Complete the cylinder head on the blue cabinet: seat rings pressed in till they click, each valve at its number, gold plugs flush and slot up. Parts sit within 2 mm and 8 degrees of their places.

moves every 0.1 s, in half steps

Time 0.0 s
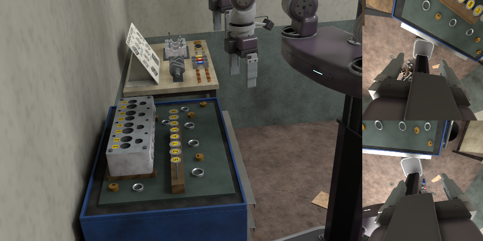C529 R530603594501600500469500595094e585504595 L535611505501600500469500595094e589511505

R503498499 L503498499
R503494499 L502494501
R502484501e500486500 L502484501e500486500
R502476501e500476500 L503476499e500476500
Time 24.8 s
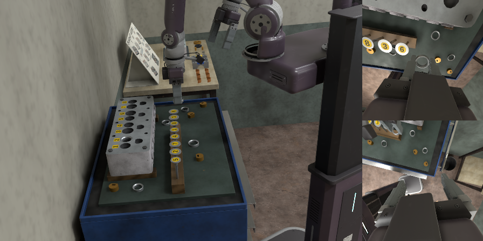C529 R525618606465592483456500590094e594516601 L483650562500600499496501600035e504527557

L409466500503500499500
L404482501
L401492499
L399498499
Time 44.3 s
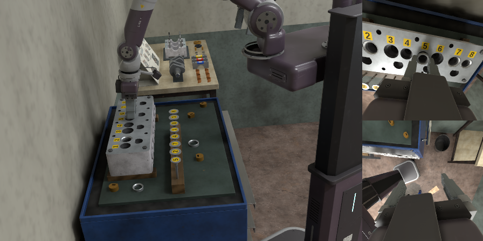C529 R553615634476597492470501595094e607511609 L446652540491600500496500600030e489535540

L502502501
L503506499
L503508499
L503510499
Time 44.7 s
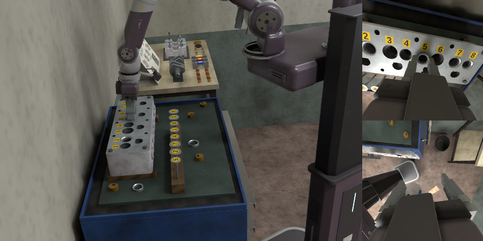C529 R553615634476597492470501595094e607511609 L446653540491600500496500600030e488536540

L503508499
L503504499
hold
hold
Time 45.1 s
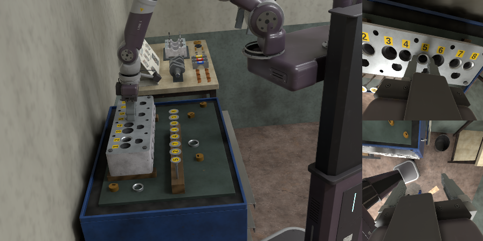C529 R553615634475597492470501595094e607511609 L446654540491600500496500600030e487537540

hold
L504504499500500500510
L504504499500500500508
hold
hold
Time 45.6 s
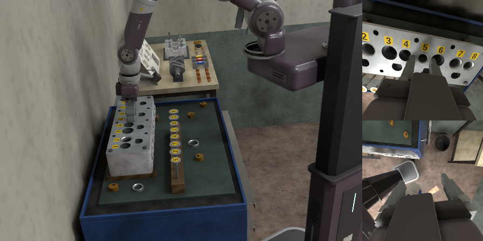C529 R553615634475597492470501595094e607511609 L446654540491600500496500600038e487537540

L503496499
L503484499
L500478500498500499500
L500484500500500494500
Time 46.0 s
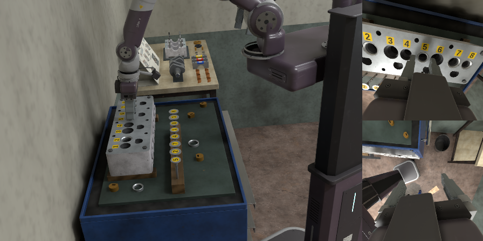C529 R553615634476597492470501595094e607511609 L446652540492600499496501600038e488535541

L498492499501498490462
L497498497500498487500
L494504498499500489500
L498516499
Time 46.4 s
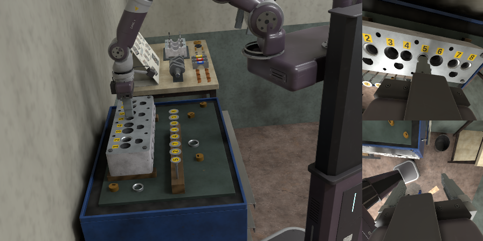C529 R553615634475597492470501595094e607511609 L444652540500600500495500600000e486538540

L503522499
L504522499
L504520499
L504528499
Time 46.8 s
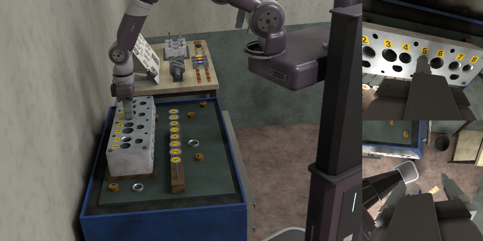C529 R554615634475597492470500595094e607511609 L444654540499600500496500600000e485540540

L504530499
hold
hold
L504518499
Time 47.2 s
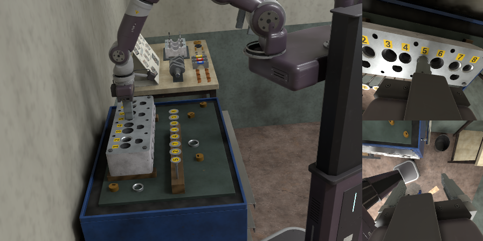C529 R554615634475597492470500595094e607511609 L444655540499600500496500600000e485541540

L505504498
L510478497501502498500
L520450496500506500500
L549440492499512502500
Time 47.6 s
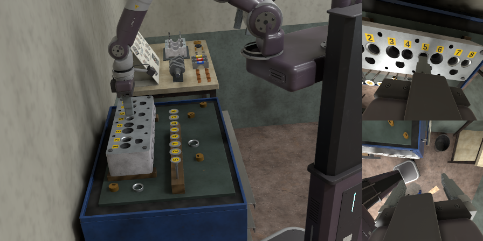C529 R552615634476597492470501595094e607511609 L445650540500600500497500600000e487536540

L583452486499518502540
L600474482500520500540
L602490480501520498540
L603500478499520497500
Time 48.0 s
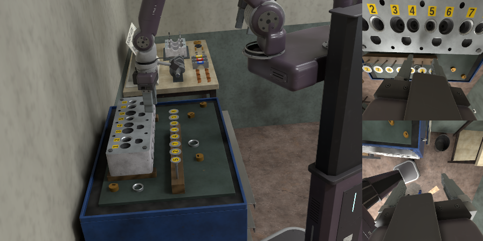C529 R553615634475597492470501595094e607511609 L466644536499600500513500599050e497525538

L602502480498520499500
L604502481498520499500
L604508481497520497500
L593528481497520497500
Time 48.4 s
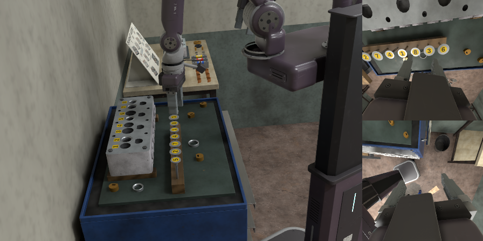C529 R553615634476597492470501595094e607511609 L485645532499600499526502597050e504520535

L575548486499518497500
L552570490501518498500
L534588493500520500500
L522588497500518500500
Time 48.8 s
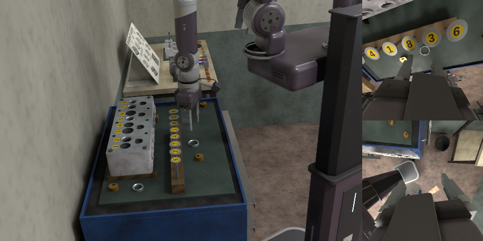C529 R553615634476597492470501595094e607511609 L496660530500600499539501592050e507533533

L517576500500516500500
L511554499
L506534500498504499500
L504516499
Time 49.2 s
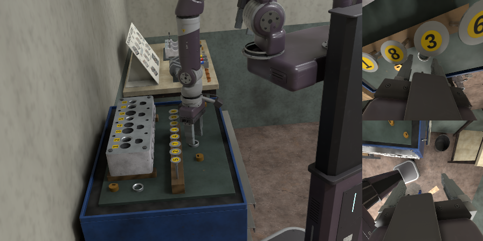C529 R553615634476597492470500595094e607511609 L498673530500600499546501589050e509546532

hold
hold
hold
hold
Re506508494 L501508504501492503500
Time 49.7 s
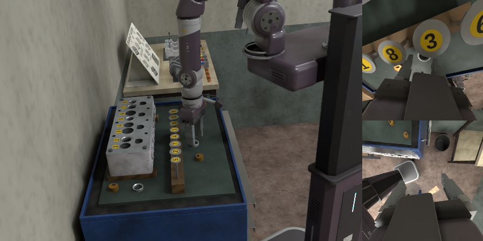C529 R553615634475597492470501595094e607511609 L499673530500600498546501589050e509547533

L502518507501484503500
L504518506502486501500
L504514501
L503510499
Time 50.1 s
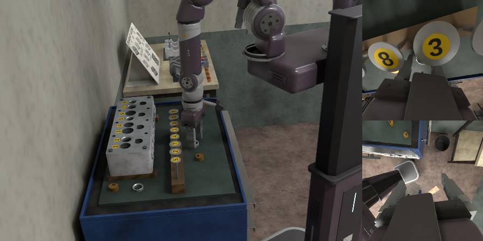C529 R553615634475597492470500595094e608512609 L498677531500600499538501592050e509550533

L502504501
L502500501
hold
hold
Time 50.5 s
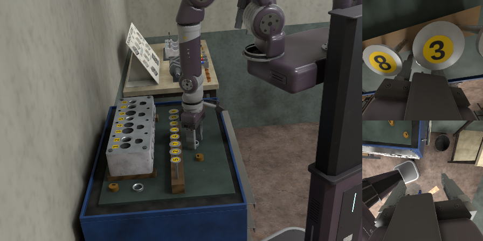C529 R553615634475597492470501595094e608512609 L498678531500600499538501592050e509551533

L502498501500500500460
L502498501500500500460
L503498499500500500464
hold
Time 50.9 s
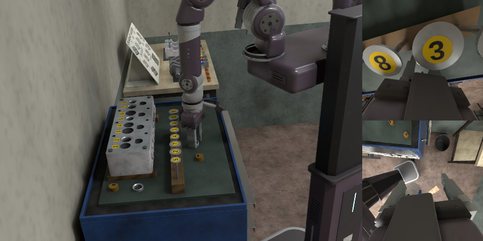C529 R553615634475597492470501595094e608512609 L498678531500600499538501592035e508551533

hold
L502486501
L502470501
L500446500
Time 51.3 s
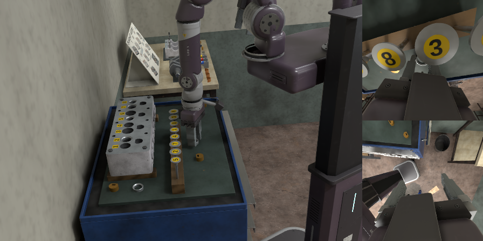C529 R553615634476597492470501595094e608512609 L498676531500600499538501592035e509548533

L498424499
L492404497
L487398495
L477416494
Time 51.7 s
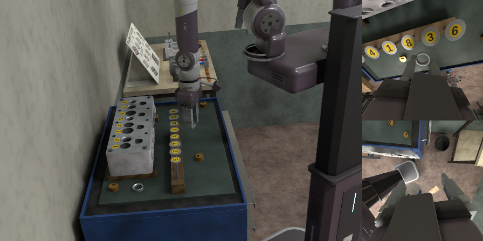C529 R553615634475597492470501595094e608512609 L496656530499600499538501592035e507530532

L465438490
L458450487498500499500e480460495
L438460485500500500500
L414466481
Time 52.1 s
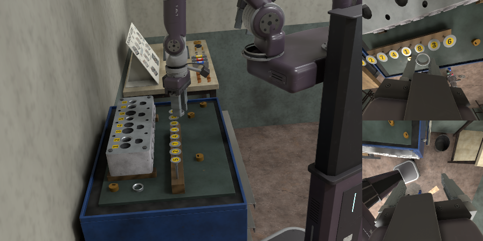C529 R553615634476597492470501595094e608512609 L486645528500600499538501592035e503519531

L402480477
L395490474501500503500
L393500473
L395508474
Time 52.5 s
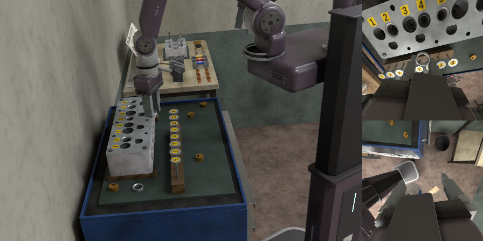C529 R553615634475597492470501595094e608512609 L464643523500600500539500592035e497524529

L409520477
L424532480499500502500
L453536488
L483532494
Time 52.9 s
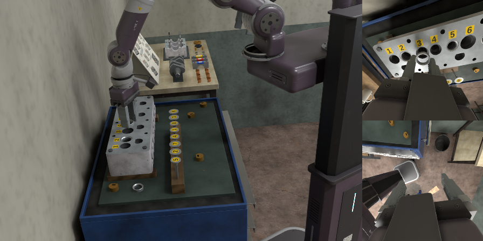C529 R553615634475597492470501595094e608512609 L447649519500600501539499592035e489535527

L499518497
hold
L504500499
hold
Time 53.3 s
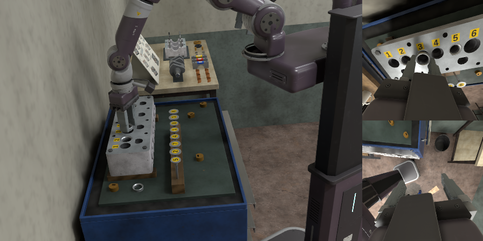C529 R553615634475597492470501595094e608512609 L446652519499600500539500592035e487537527

hold
hold
hold
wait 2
L504500501
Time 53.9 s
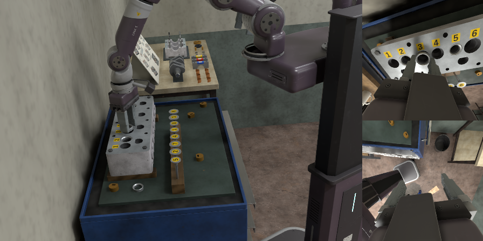C529 R553615634475597492470501595094e608512609 L446652519499600500539500592035e487537527

L504504501
L504506501
L504508499
L503510499
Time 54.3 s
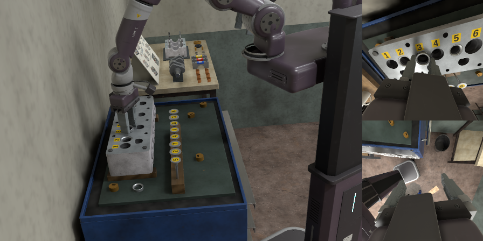C529 R553615634476597492470501595094e608512609 L447654519500600500539500592035e487539527

L503508499
L503504499
hold
hold
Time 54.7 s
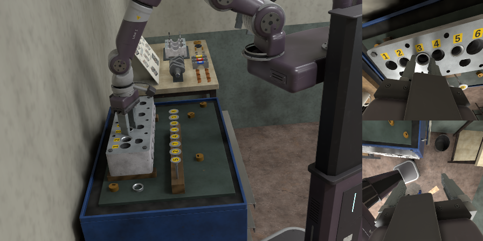C529 R553615634475597492470501595094e608512609 L447655519500600500539500592035e486539527

hold
L503502499500500500510
L503502499500500500508
hold
hold
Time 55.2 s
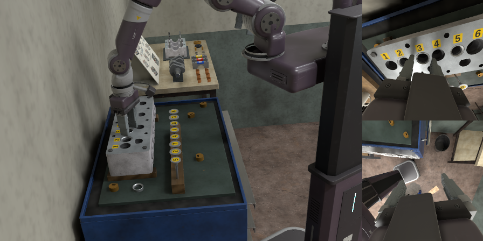C529 R553615634475597492470501595094e608512609 L447655519500600501539499592043e486540527

L502496501
L504484499
L502478501
L499484502
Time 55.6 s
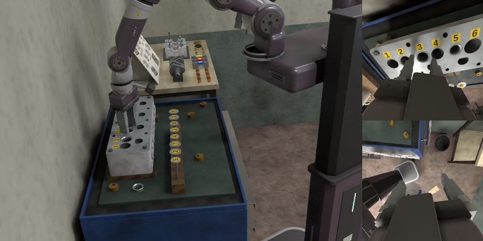C529 R553615634476597492470501595094e608512609 L446652519500600500539500592043e487538527

L497492501500500500466
L496498501
L496504501
L499514502
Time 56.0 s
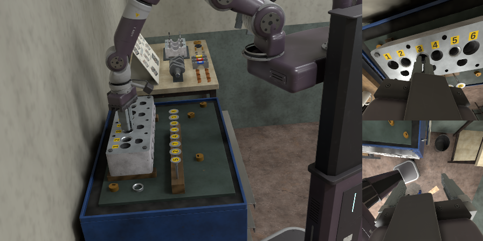C529 R553615634475597492470501595094e608512609 L445653519500600500539500592009e487538527

L502520501
L504522499
L504520499
L504524499
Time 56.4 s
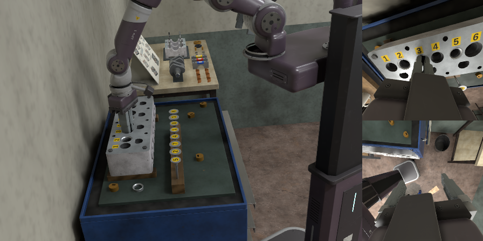C529 R554615634475597492470501595094e608512609 L445655520499600500539500592008e485541527

L504528499
hold
hold
L504516499498500499500
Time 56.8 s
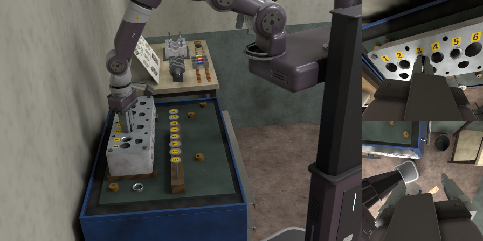C529 R554615634475597492470500595094e608512609 L445655520500600501538499592008e485541527

L505502498
L505474491499504502500
L510444478499510502500
L518440447501518504500
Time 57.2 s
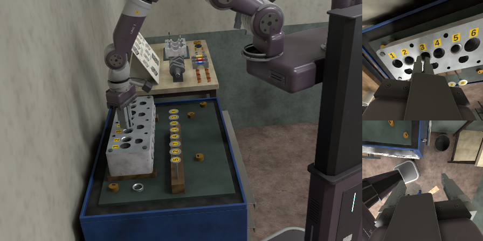C529 R552615634476597492470501595094e608512609 L445648516500600500543500590009e488537526

L528456419501524503536
L528478400501526503500
L527492393501526503500
L527500393501526503500
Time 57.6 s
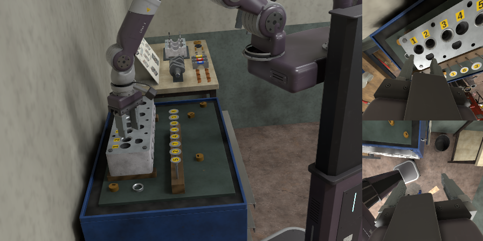C529 R553615634475597492470501595094e608512609 L451644495497600503559499580045e494533514

L525504397501526503500
L526522407501526503500
L522546423499526502500
L516576448499526502500
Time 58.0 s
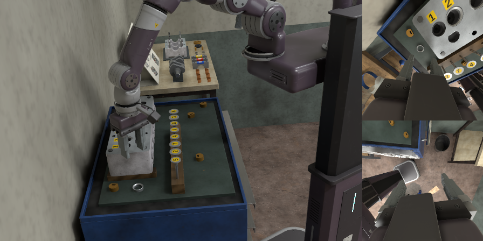C529 R553615634475597492470500595094e608512609 L455651477496600505574499568045e496539502

L508596471501528503500
L504596489501524503500
L501586498501520503500
L502560501499512502500
